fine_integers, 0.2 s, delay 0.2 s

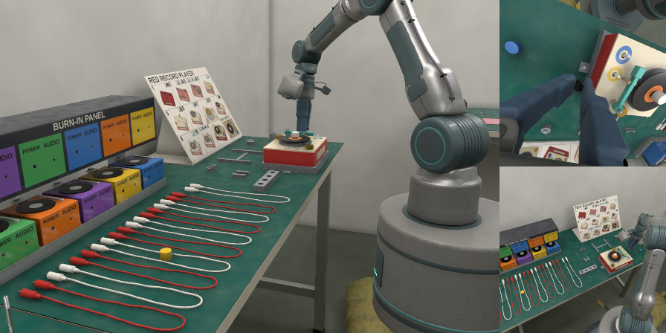R 424 -384 79, 1 19 -98, 9 98 19, 13. Base. Camera 205 1051 382, 26 -92 -29, -96 -27 -1
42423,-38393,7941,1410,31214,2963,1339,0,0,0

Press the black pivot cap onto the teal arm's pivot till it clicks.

45132,-31833,12941,1387,31204,3068,0,21,-21,-1
